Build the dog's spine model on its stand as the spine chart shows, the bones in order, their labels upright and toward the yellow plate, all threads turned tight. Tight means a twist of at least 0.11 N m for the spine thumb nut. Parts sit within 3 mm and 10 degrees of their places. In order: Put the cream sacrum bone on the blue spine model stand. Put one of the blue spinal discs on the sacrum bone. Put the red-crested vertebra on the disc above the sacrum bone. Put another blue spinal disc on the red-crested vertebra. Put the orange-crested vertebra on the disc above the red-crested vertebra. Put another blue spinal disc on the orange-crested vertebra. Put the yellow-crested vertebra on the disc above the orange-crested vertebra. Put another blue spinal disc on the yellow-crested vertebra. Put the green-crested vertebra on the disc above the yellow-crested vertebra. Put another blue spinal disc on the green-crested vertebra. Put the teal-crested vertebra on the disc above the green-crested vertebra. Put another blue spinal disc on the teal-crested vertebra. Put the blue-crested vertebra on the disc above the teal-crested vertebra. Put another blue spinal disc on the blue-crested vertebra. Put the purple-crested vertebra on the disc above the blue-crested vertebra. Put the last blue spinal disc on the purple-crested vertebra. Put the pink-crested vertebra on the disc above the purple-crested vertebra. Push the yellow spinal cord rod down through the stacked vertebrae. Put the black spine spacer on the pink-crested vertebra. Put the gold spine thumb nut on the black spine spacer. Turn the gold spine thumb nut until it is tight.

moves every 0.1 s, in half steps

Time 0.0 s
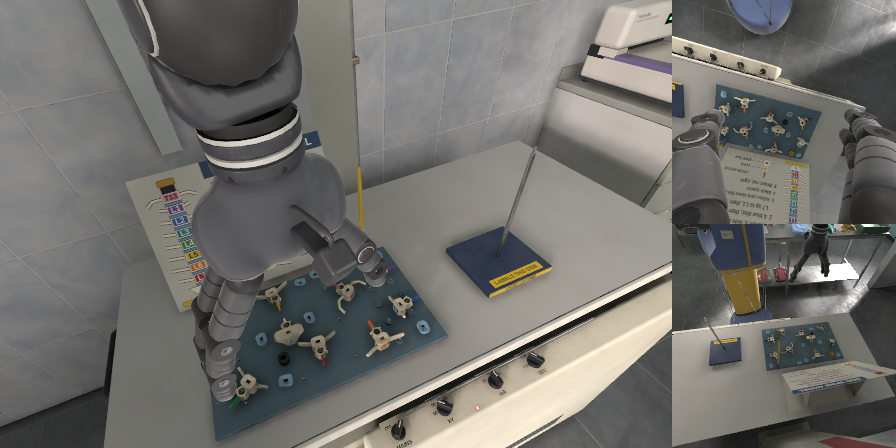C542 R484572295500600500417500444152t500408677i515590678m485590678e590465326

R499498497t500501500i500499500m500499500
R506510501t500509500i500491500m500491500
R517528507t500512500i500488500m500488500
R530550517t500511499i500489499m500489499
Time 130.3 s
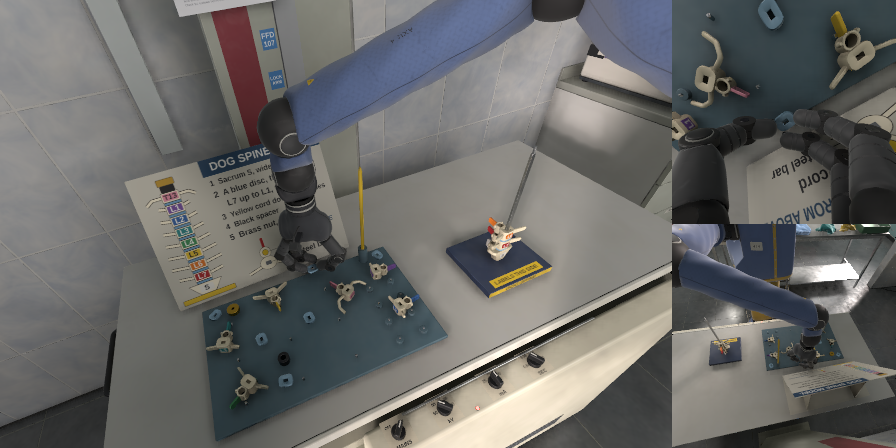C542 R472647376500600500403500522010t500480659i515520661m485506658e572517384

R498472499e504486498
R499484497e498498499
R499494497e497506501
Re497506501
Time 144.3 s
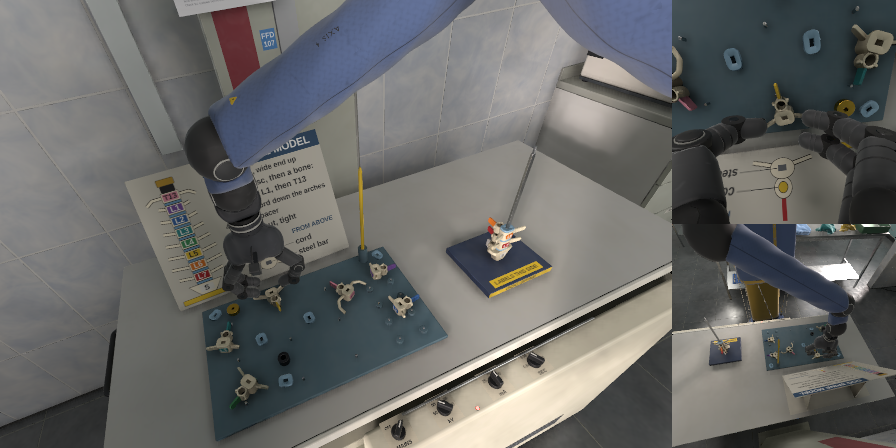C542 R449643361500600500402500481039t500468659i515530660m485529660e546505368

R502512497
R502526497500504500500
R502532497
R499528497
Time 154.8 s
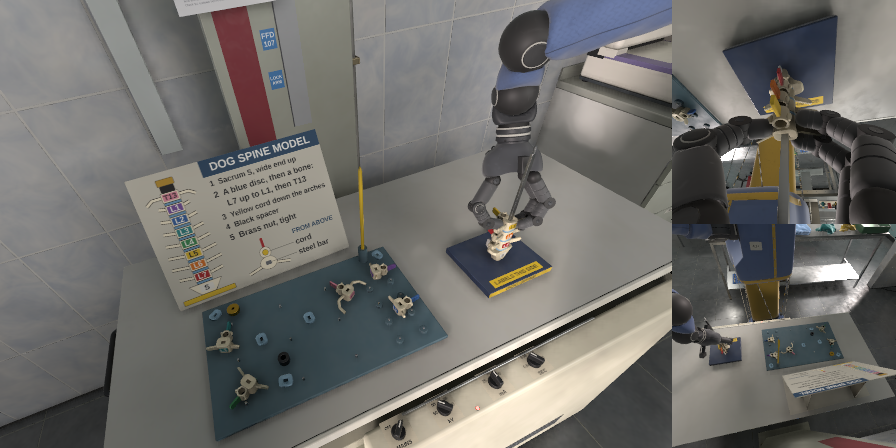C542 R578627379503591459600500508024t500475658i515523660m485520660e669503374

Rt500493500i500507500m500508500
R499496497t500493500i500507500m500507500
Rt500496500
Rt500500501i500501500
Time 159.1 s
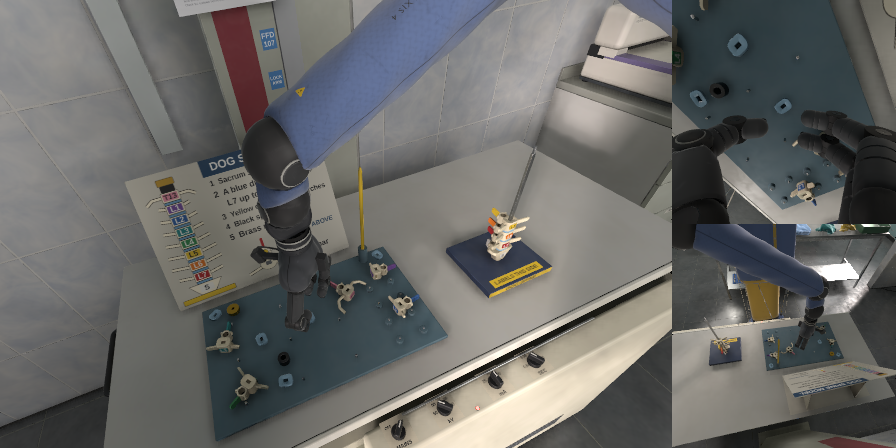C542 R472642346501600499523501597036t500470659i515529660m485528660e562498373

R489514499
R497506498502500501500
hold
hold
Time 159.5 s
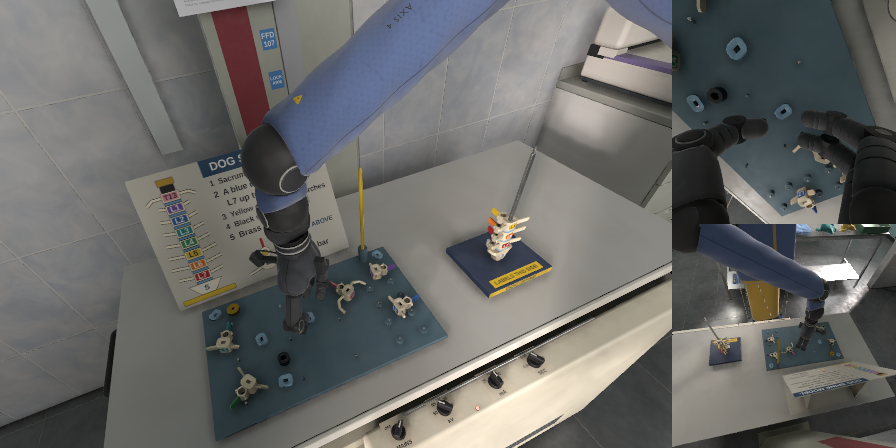C542 R472643346500600500523500597036t500470659i515529660m485528660e561499373

R501510498500498500500
R501522498500496500500e491510500
R500528500e488516500
R497526498e491520504
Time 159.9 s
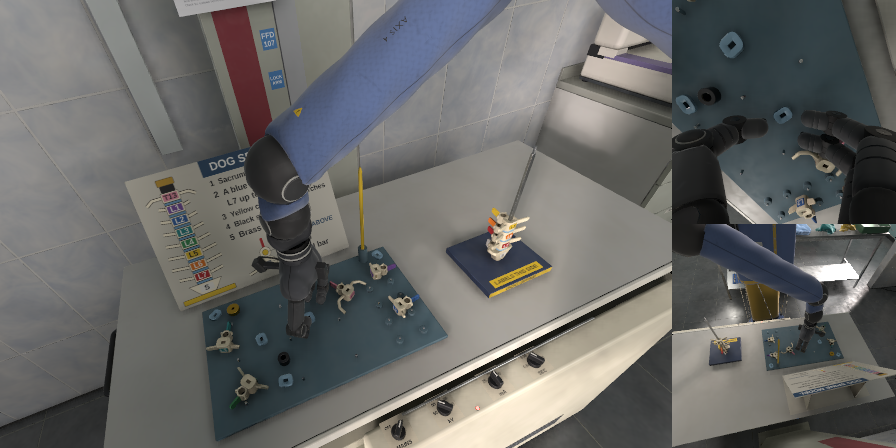C542 R472648346500600500521500598036t500470659i515529660m485528660e559501373

R499526497e492524507
R499522497e494522506
R502514497
R502508497
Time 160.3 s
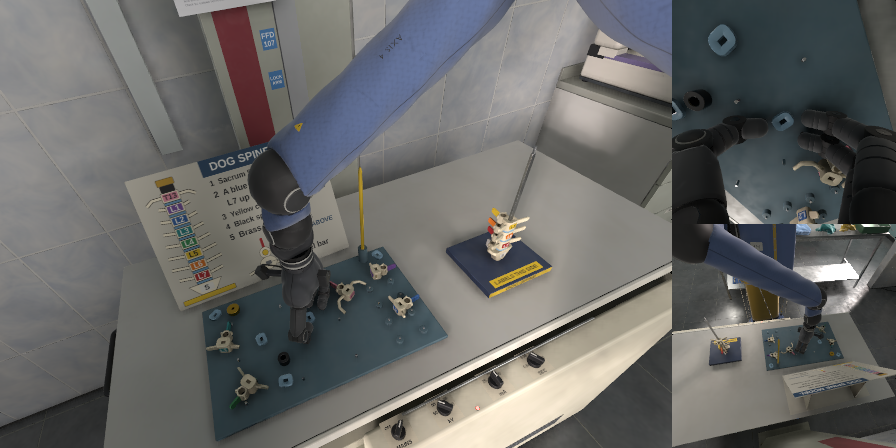C542 R472652346500600500521500598036t500470659i515529660m485528660e558505374

R499502497
hold
Ri500500501
hold
Rt500504500i500496501m500496501
R499500497t500505500
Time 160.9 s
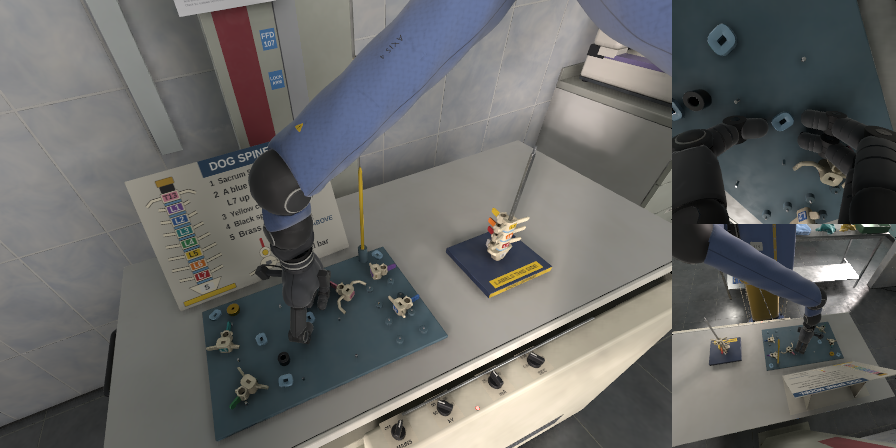C542 R472653346500600500521500598035t500470658i515529660m485528660e558505374

Ri500495500m500495500
Rt500503500i500495500m500495500
Rt500502500i500495500m500495500
Rt500502500i500495500m500495500
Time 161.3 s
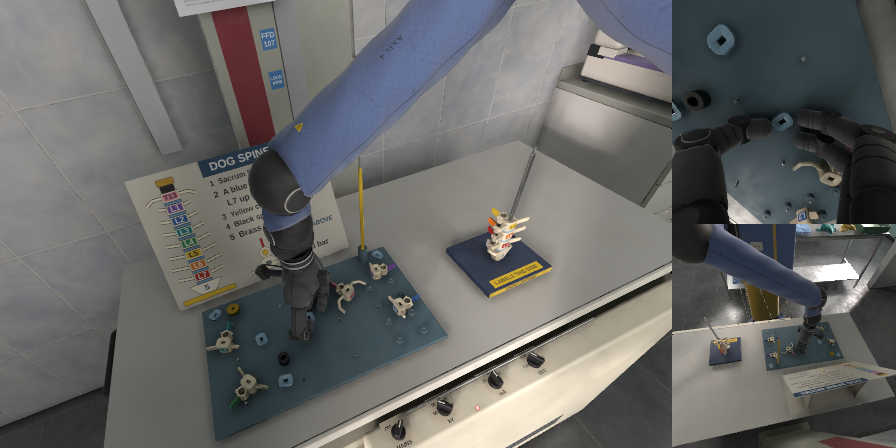C542 R472653346500600500521500598025t500475658i515523660m485522660e558505374

Rt500503500i500495500m500495500
Rt500503500i500495500m500495500
Rt500504500i500495500m500495500
Rt500504500i500495500m500495500
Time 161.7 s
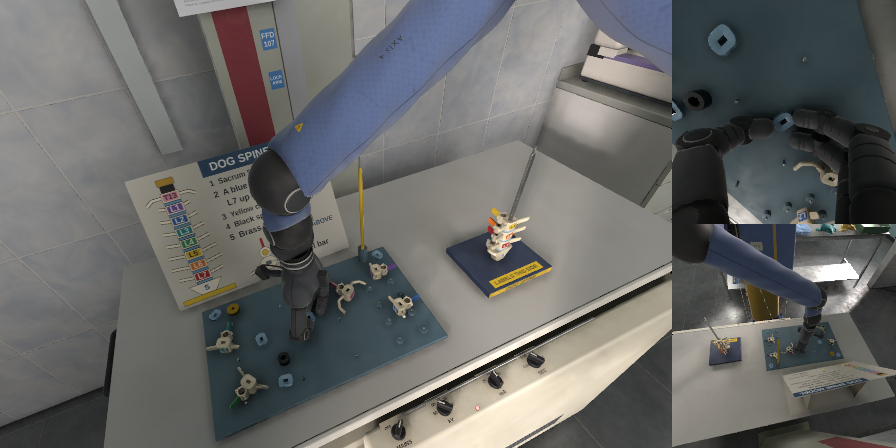C542 R472653346500600500521500598018t500477659i515519660m485517660e558505374

Rt500499500i500501500m500495500
R499500497i500501500m500495500
Rm500495500
Rm500495500
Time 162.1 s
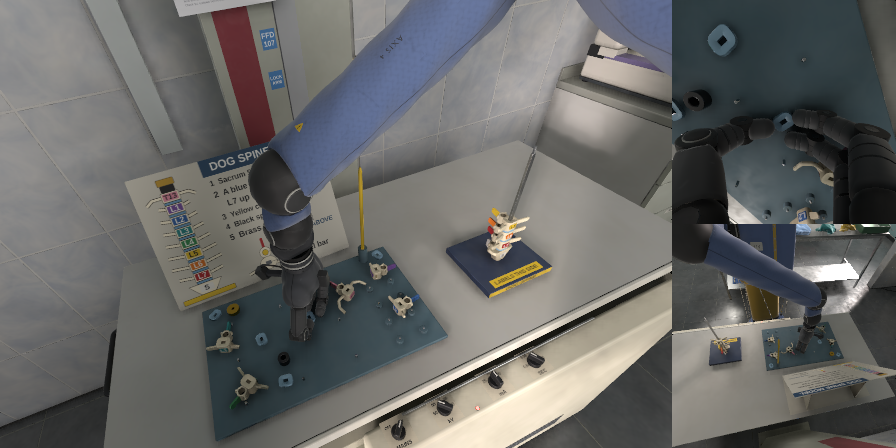C542 R472653346500600500521500598015t500477658i515519660m485511660e558505374

Rt500501500m500501500
Rt500503499i500499499m500500499
Rt500504499i500498499m500500499
hold
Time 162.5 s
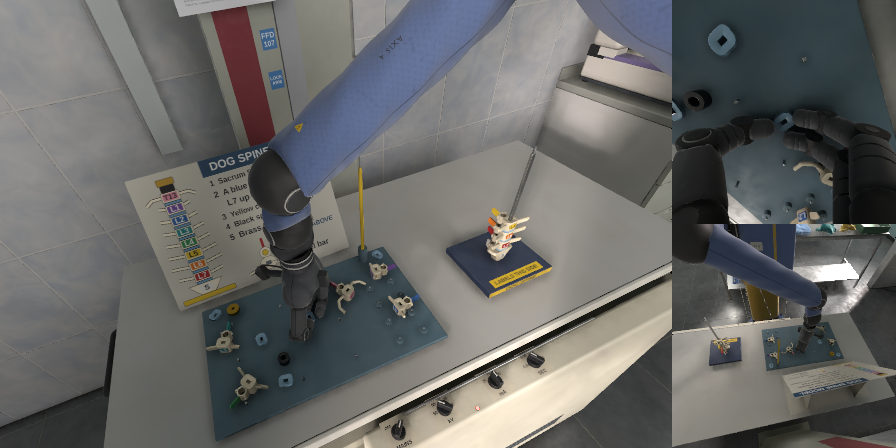C542 R472653346500600500521500598014t500478658i515519660m485510659e558505374

Rt500504499i500497499
Ri500496499m500499500
hold
Rm500499500
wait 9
R499496497
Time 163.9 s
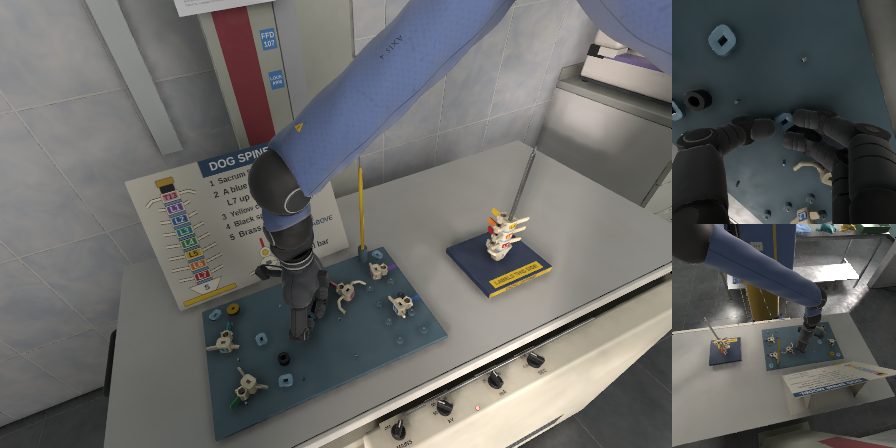C542 R472653346500600500521500598012t500479658i515519660m485508659e558505374

R499490497
R499482497
R499474497
R499468497t500502499i500496499
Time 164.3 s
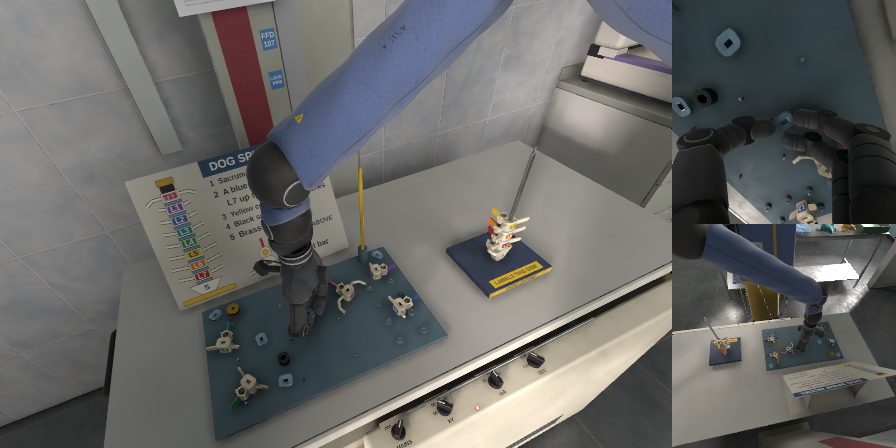C542 R472649346500600500521500598012t500479659i515519660m485508659e559503374

R499466497
R498468499
R498474499
R499484497
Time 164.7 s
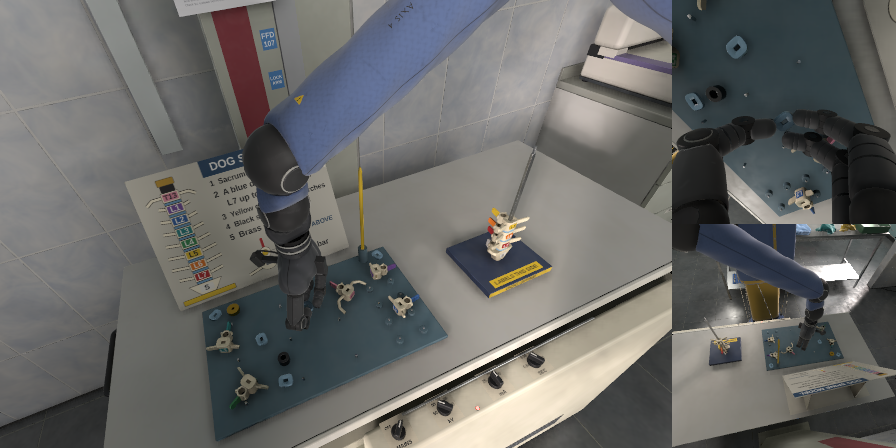C542 R472643346500600500521500598012t500479659i515519661m485508659e561499373

hold
hold
hold
R509478500500502500500
R523458504500506500500
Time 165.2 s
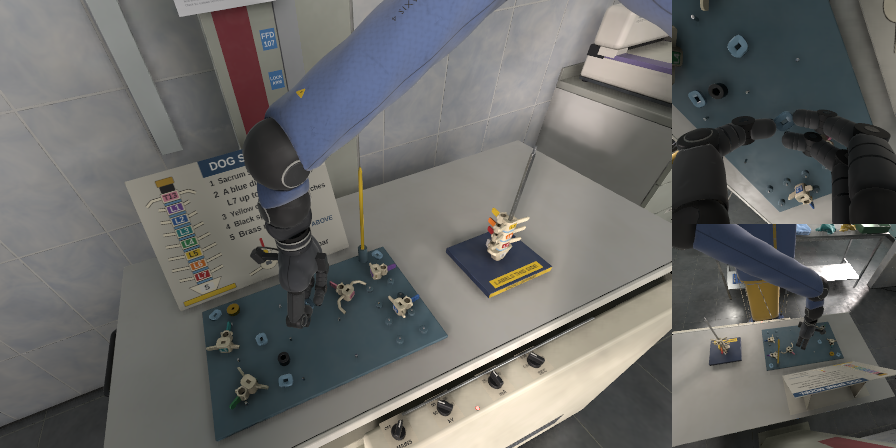C542 R473640347500600500522500598012t500479659i515519661m485508659e562497373

R544440511500510500500
R560432516501516498500
R567426520501520498500i500496498
R570426519500522500500t500503499e588456504
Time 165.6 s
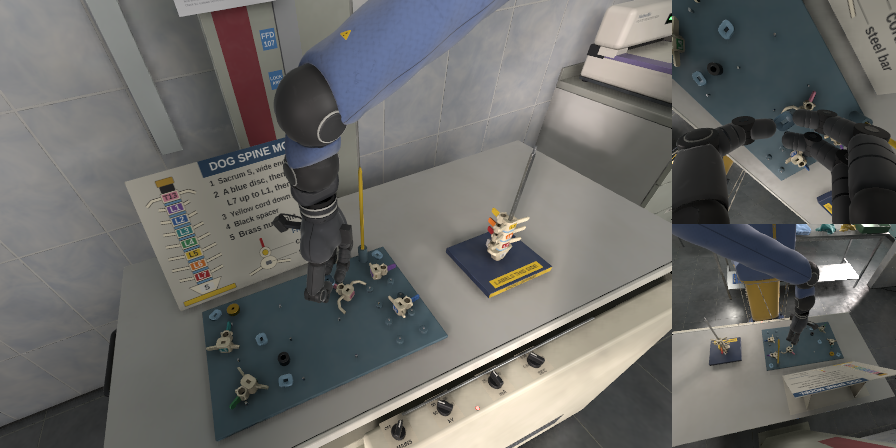C542 R486626350500600500534500594012t500479659i515519660m485508659e577489374

R575426522498524499500i500495498e596454502
R576430520499526497500t500504498m500499499e594462501
R576432520499528497500e595470499
R578432521499530497500t500505497i500494497m500498499e597472495
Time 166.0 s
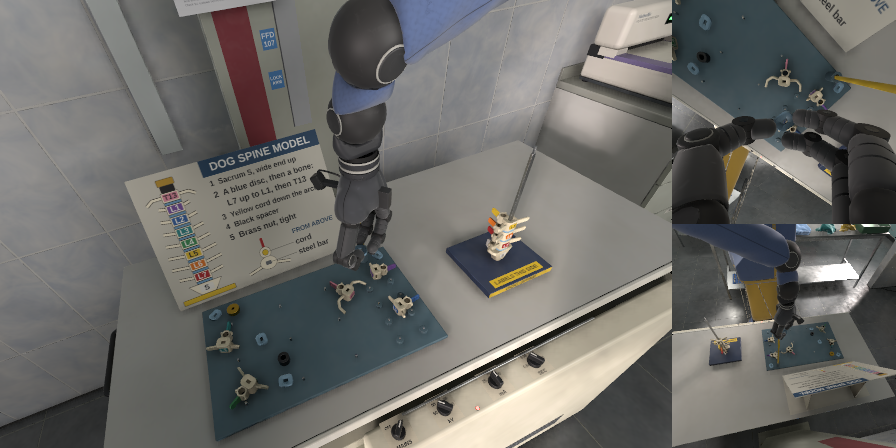C542 R503611355499600500552500586012t500479659i515519660m485508658e598480374

R578430524499532497500t500505498e601472493
R579434522499532497500i500493497m500498500e598476489
R579436522501532498500t500505498e597478487
R581436523501534498500e599482483
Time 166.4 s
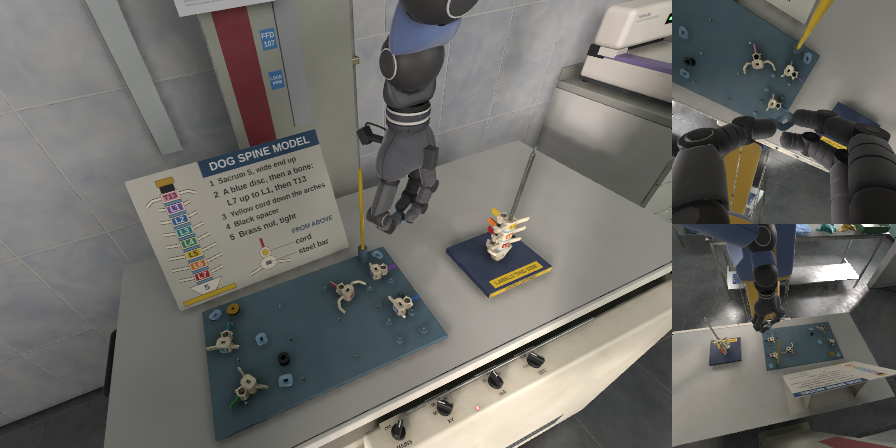C542 R520598361499600500570500571010t500480659i515519660m485506658e621474371

R581438523499536497500e599486480
R583440524499538497500e598490478
R583440524499540497500e596492477
R586442523499544497500e595496474
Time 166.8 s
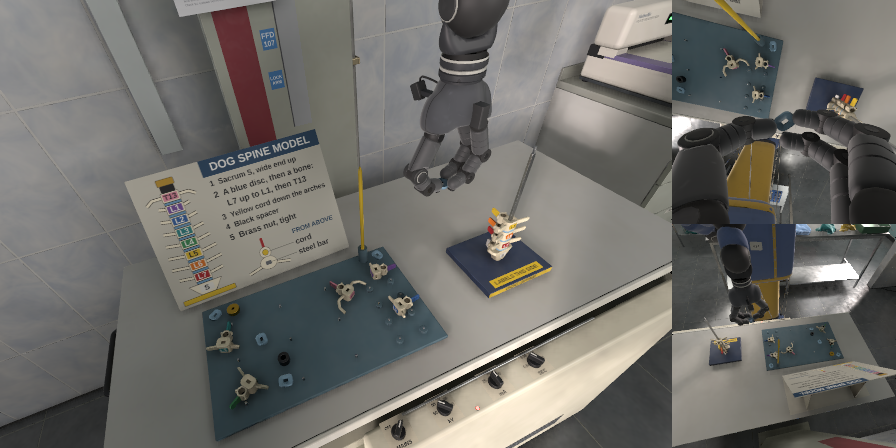C542 R536587366499600500585501552010t500480659i515519660m485506658e643471366

R587446524499546497500e594502473
R588450527499546497500e590506471
R590454528499550497500e590510471
R593458527500552496500e588510467
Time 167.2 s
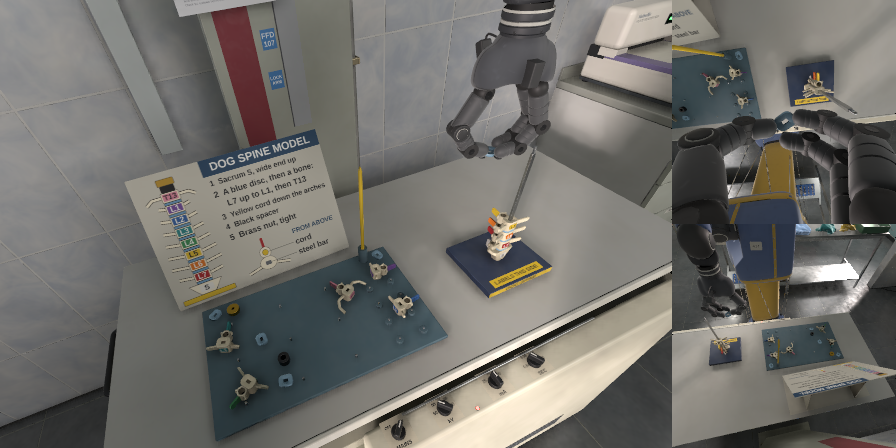C542 R555576372499600499598501519010t500480659i515519660m485506658e664472359

R592470529500554496500e578496457
R587482529502554497500e572500458
R570496522502546497500e558514475
R549510514499536497500e542524492
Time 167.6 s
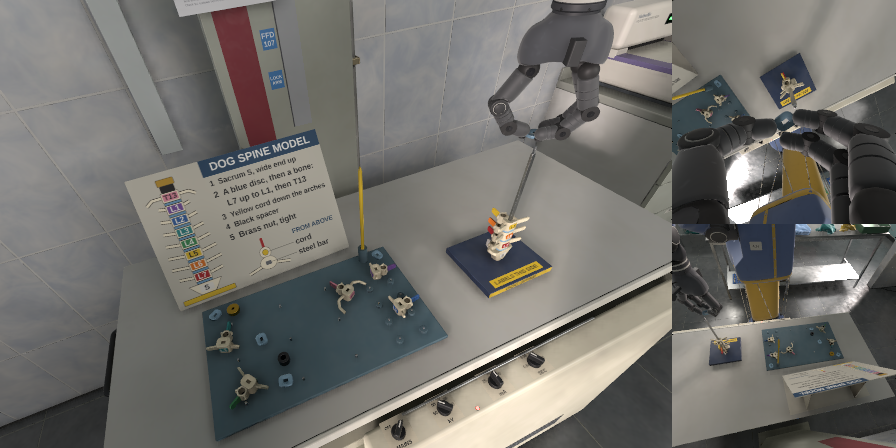C542 R575573378499600500598501479010t500480659i515519660m485506658e679474351

R526516510499524497500
R511514504501512498500i500494498
R503508499t500504498m500501501
R500500496501502498500t500502499i500495498m500502501
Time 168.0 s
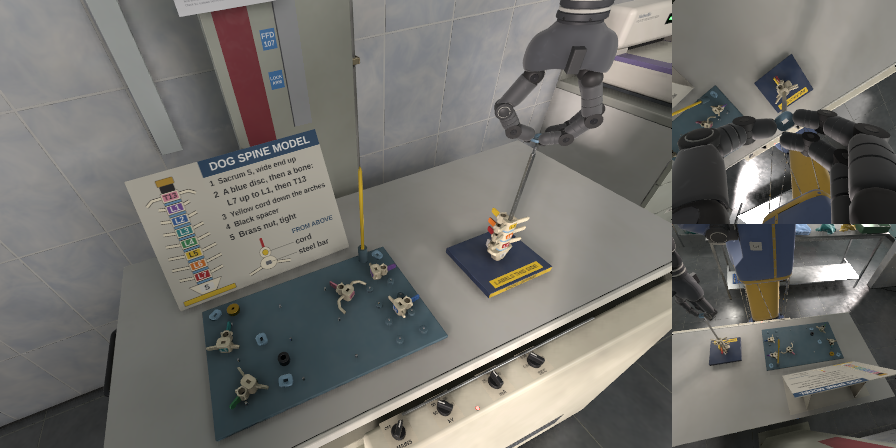C542 R577576379500600499596500471010t500480659i515519661m485506659e682476351

hold
hold
hold
R498506499502508501500
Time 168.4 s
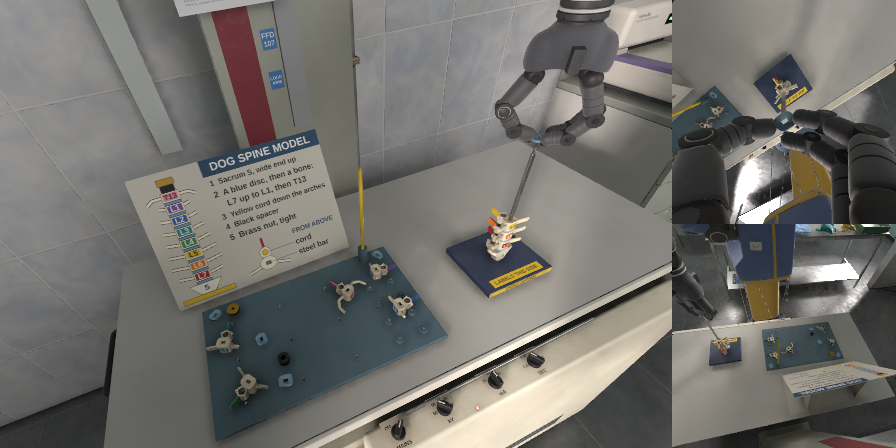C542 R578576379500600500595500470011t500479659i515519661m485507659e682476352

R497514501502516501500
R498516499
R498514496500504500500
R499514495
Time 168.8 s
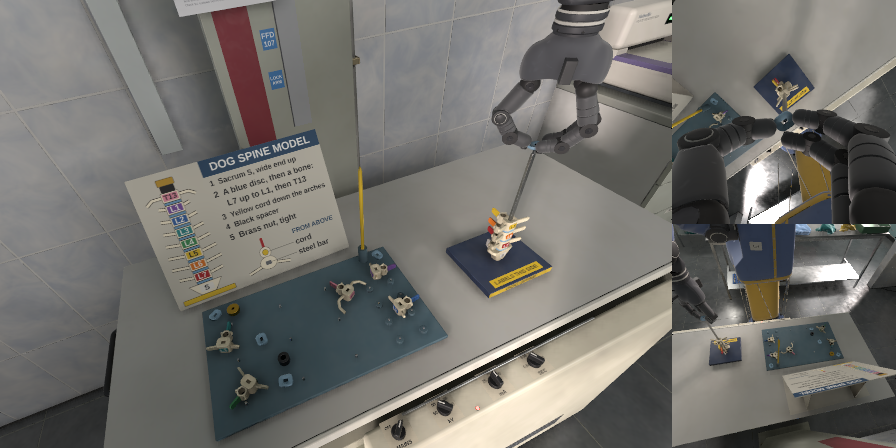C542 R577580380500600500593500464011t500479659i515519660m485507659e682478353

R500512496
R499506497
hold
hold
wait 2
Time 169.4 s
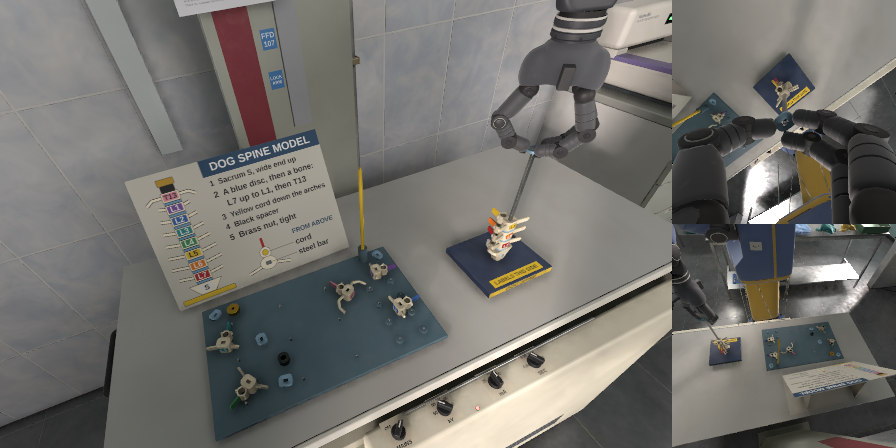C542 R577581380500600500593500464011t500479659i515519660m485507659e682479354

R499512497498500499500
R499524497496500500500i500497499
R498530499486500501500e498520515
R498528499476500502500
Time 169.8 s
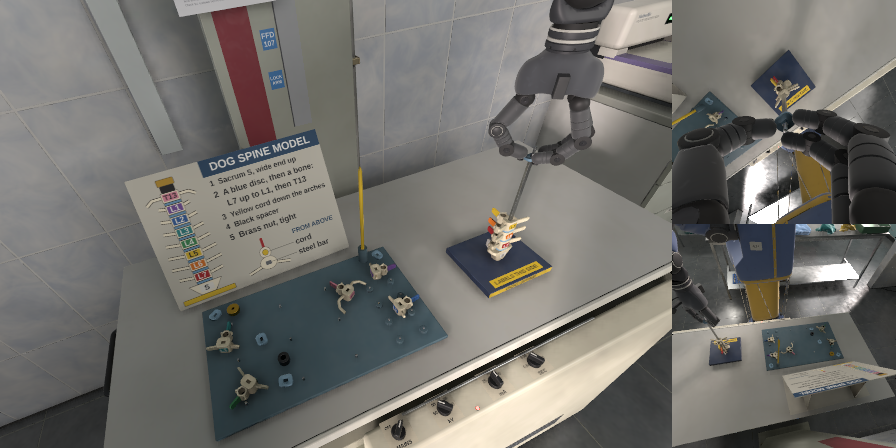C542 R577585380500600497593499464011t500479659i515519660m485507659e681481356

R500532500469500501500
R500534500465500501500
R498536499462500502500
R498540499464500503500
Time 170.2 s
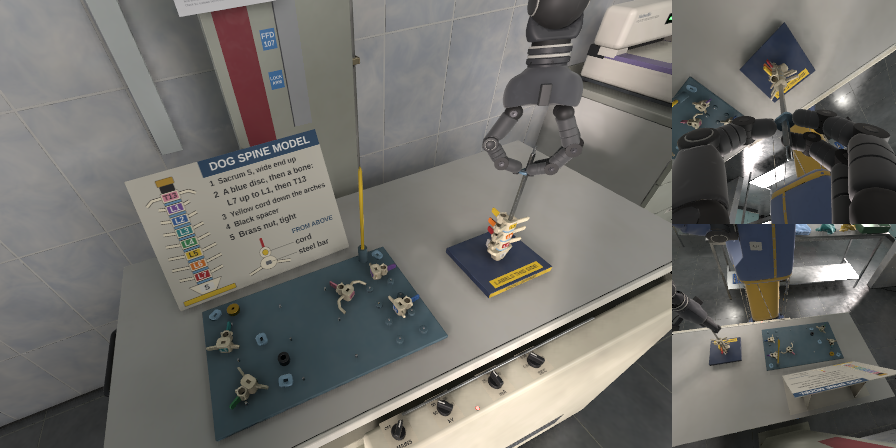C542 R577592380499596474593491465011t500479659i515519660m485508659e677487362

R500554500474500501500e477534533
R501568498483500502500e481536529
R499578497491500500500
R500580496i500496498
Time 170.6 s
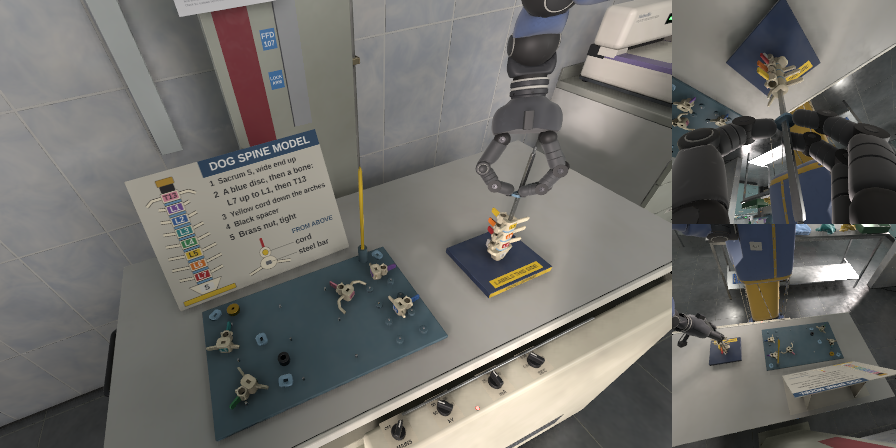C542 R577607380498590456593486467011t500479659i515519661m485508659e673494368

R499566495t500503498
R500548496
R499528497i500496498
R500516496
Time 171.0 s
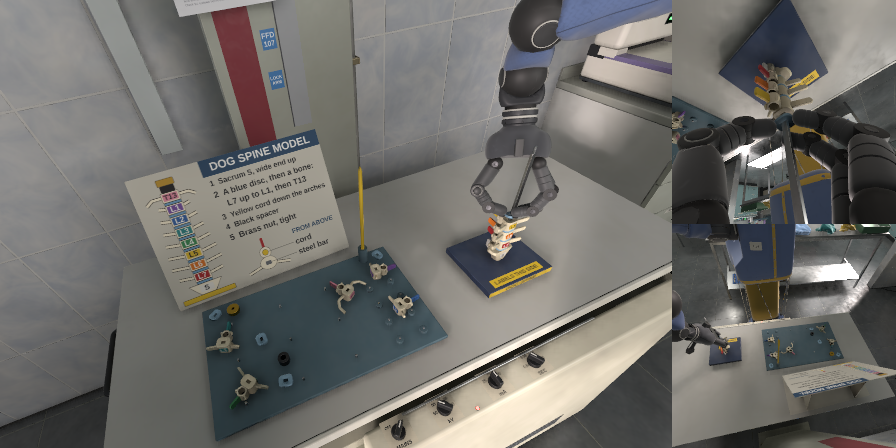C542 R577619380499590456593485467011t500479659i515519660m485508659e672500372

R500508496502502501500
hold
hold
hold
Rt500502500i500498500
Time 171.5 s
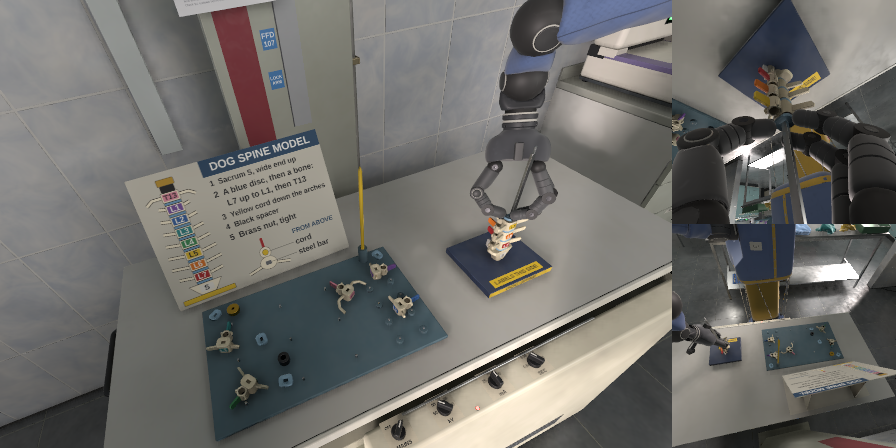C542 R577620380498590456593486466011t500479659i515519660m485508659e673502372

Rt500500499i500499500
Rt500498500i500502500m500502500
Rt500497500i500503500m500503500
R498496496t500496500i500505500m500505500
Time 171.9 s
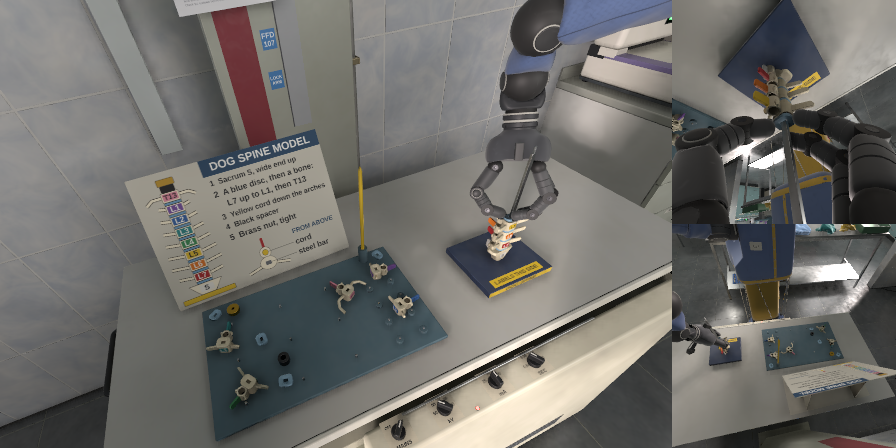C542 R577620380498590456593486466014t500477659i515520660m485509659e673502372

Rt500493500i500508500m500512500
Rt500491501i500510500m500519501
Rt500494501i500506500
Rt500498500
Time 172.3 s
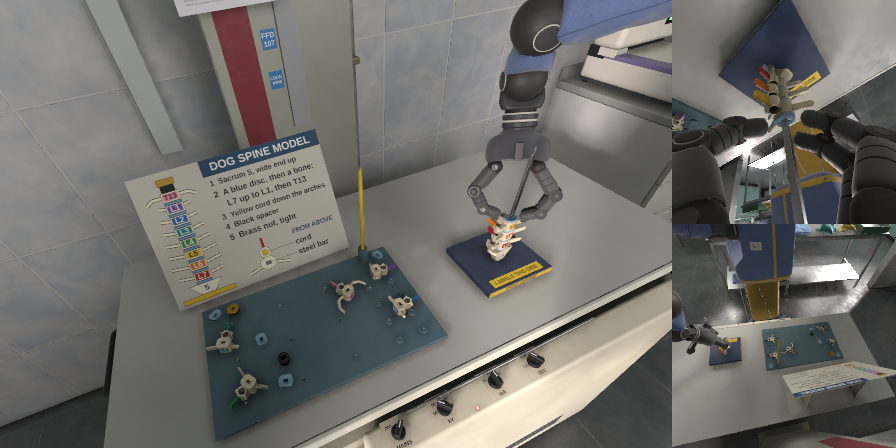C542 R577620380498590456593486466036t500469659i515529660m485526660e673502372

hold
hold
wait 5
R499490497
R499480497e498488496
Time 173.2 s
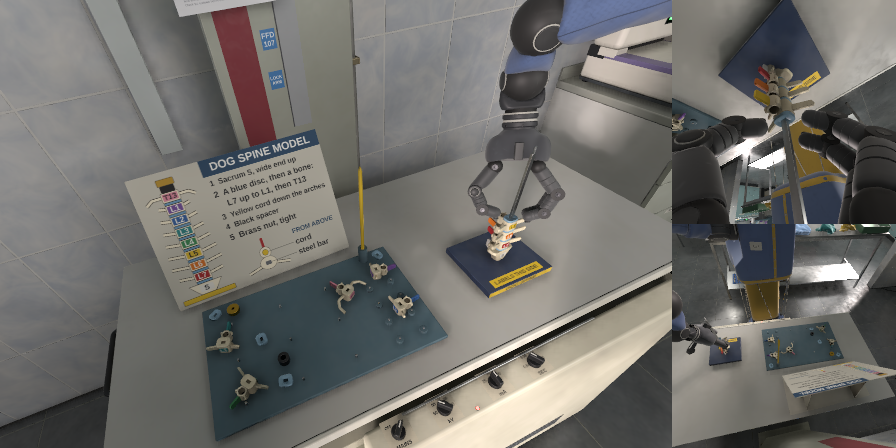C542 R577620380498590456593486466038t500469659i515530660m485529660e673501372

R502470504504500500500
R505460515513500498500
R512458528523500499500
R517466542533498498500
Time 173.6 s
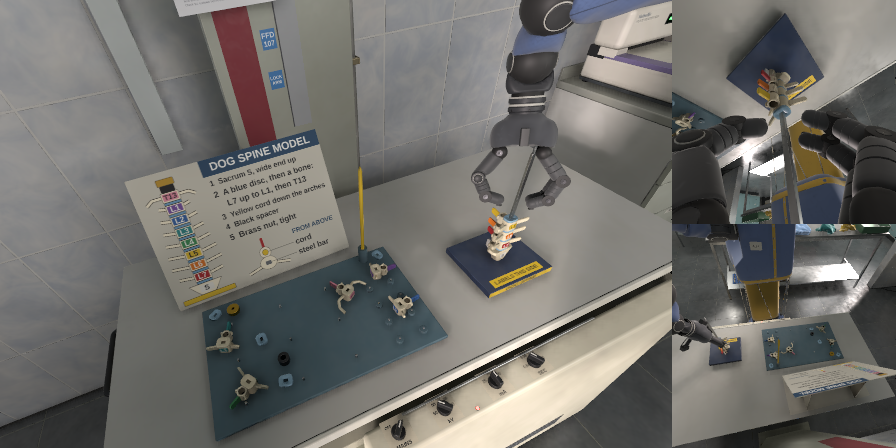C542 R579613384498594465593489465038t500469659i515530660m485529660e676497368

R521474549531498499500
R513480549519498499500
R505484549510498499500e489486499
R492484546505496499500
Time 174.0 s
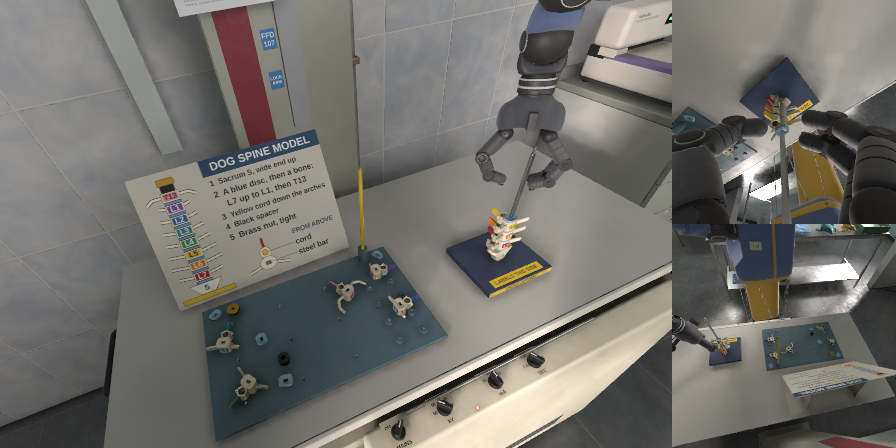C542 R582609395498598479594494465038t500469659i515530660m485529660e678493365

R478482538505496499500
R465482529507496499500
R449484512506496501500
R434486499506496501500
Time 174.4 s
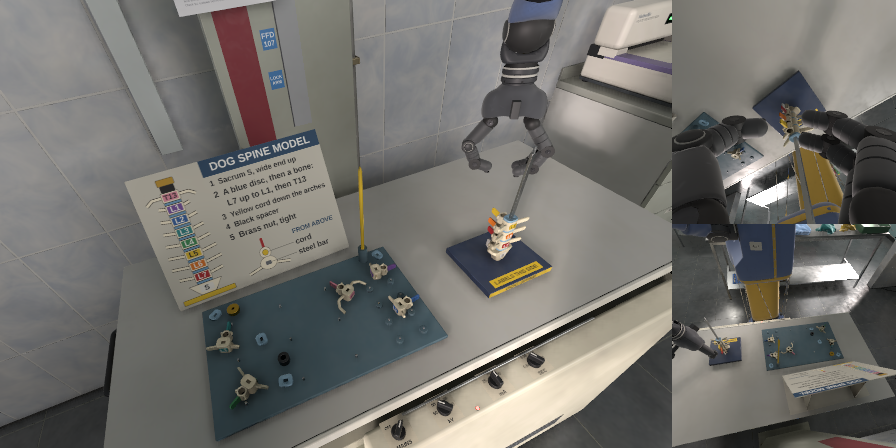C542 R575606402499598482595495468038t500469659i515530660m485529660e670490368

R420490482504496500500e439484518
R411494466504496500500e435484518
R406496451506496501500e436490519
R410500444e442496517
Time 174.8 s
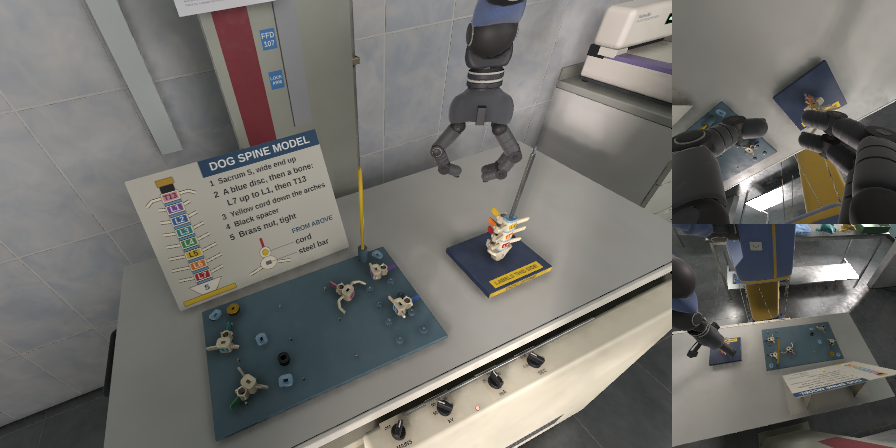C542 R559605398500599485595496470038t500469659i515529660m485529660e656486371

R416504438503498502500e442498517
R419508436503498502500e440500516
R420508431503496502500e440500516
R421510429e437502514
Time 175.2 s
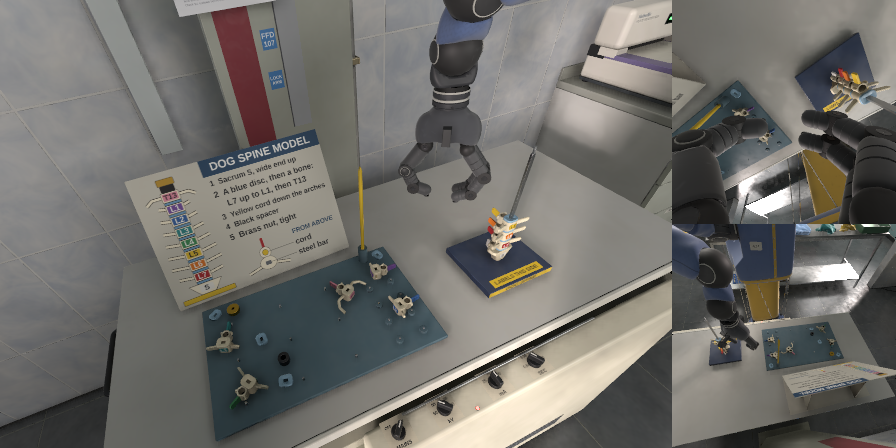C542 R539607383500599489596497472038t500469659i515530660m485529660e641484375

R425512430502498501500
R426512428503498502500
R427514426
R428514424502498501500e426504509
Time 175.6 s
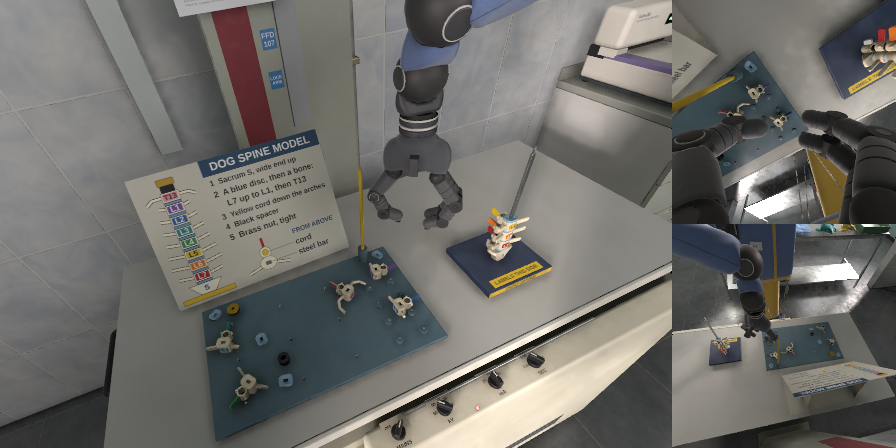C542 R523610368500600491596498474038t500469659i515530660m485529660e626484377

R428516424502496501500e419502505
R428516424e417506504
R427516426503498502500e417510504
R430518428e415510500
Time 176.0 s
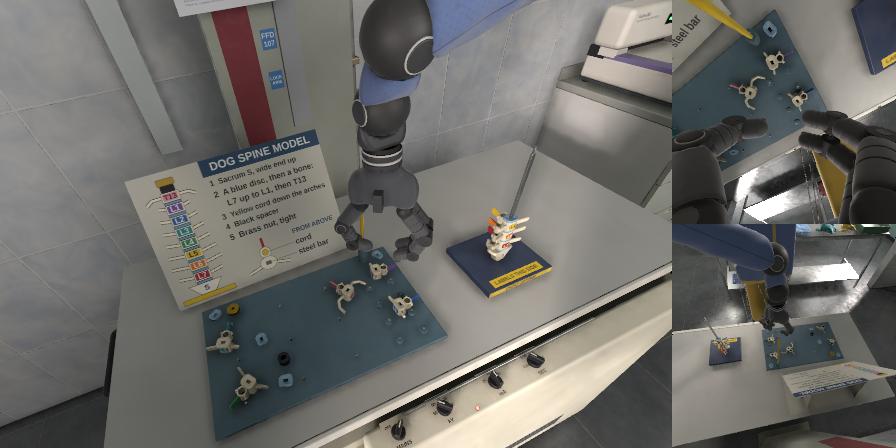C542 R510614355500600492597498475038t500469659i515530660m485529660e606484377

R429518427502498501500
R426518428502496501500
R425520430503496502500
R425522430e404514482
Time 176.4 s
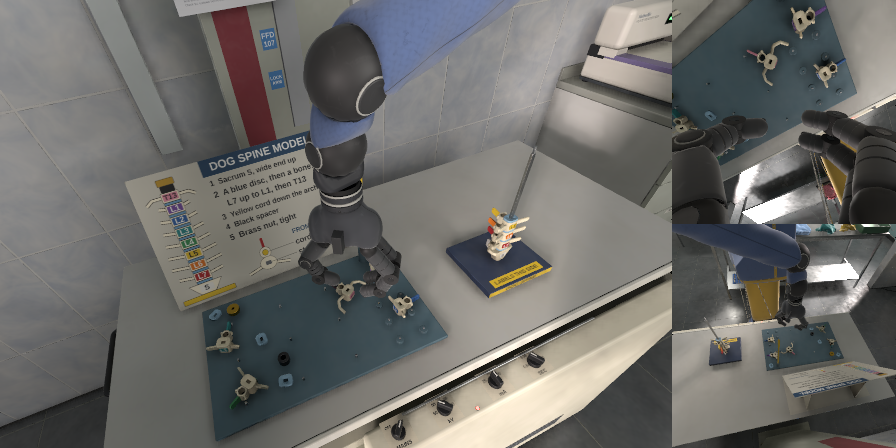C542 R492619338500600495597498478038t500469659i515530660m485529660e586486376

R422522430502498501500
R420524434503498502500
R419524440503498502500
R417526444503498502500e403522468
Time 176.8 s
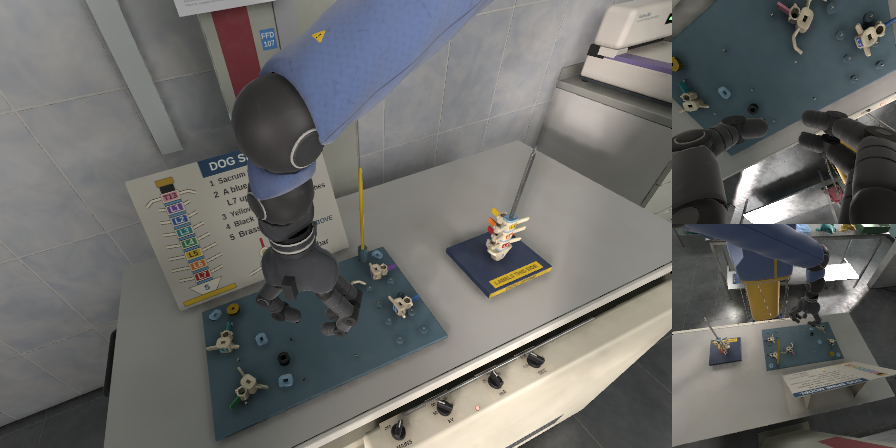C542 R477623326500600496598499479038t500469659i515530660m485529660e564490370

R415528447503496502500
R415532451
R414536460503498502500
R419542472504498500500
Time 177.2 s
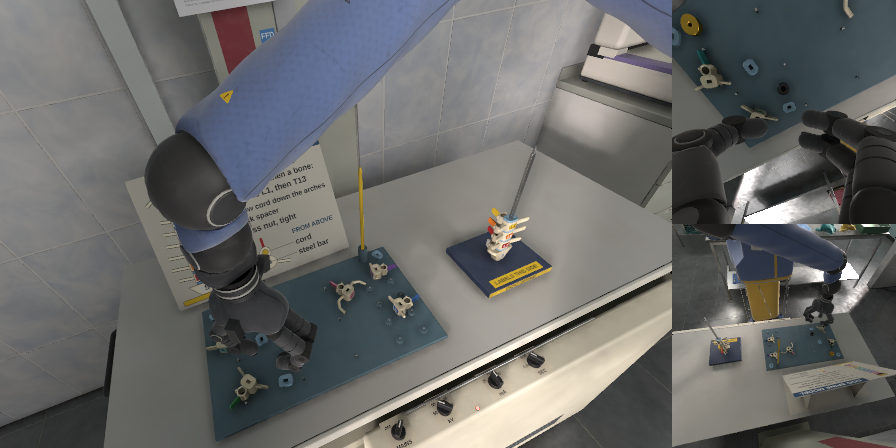C542 R457631315500600498598499481038t500469659i515530660m485529660e543495362

R432546482e431534468
R452544491502498501500e452534479
R472538496e472532493
R489528499
